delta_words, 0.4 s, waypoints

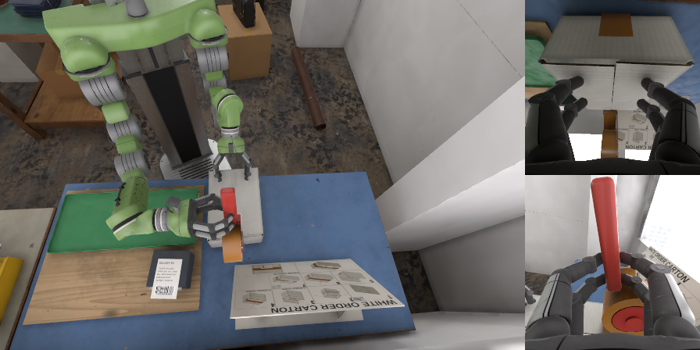R -53 607 207, 100 0 9, 9 -20 -98, 15, tips 18 -17 145, 18 14 146, -18 17 146, -18 -14 146. L -66 783 418, 5 80 -60, 100 1 9, 82, tips 18 49 147, 18 -49 146, -18 -48 147, -18 48 147. Base. Camera 1713, 5 88 47, 100 -5 0

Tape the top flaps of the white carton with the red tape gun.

R left 2 up 3 away 28 tipnear 7 tipright 1 close 15t500528485i498461474m498457471r498535479 L left 1 down 10 near 1 tipaway 0 close 15t501495500i500500501m500500500r500500500 B500500500
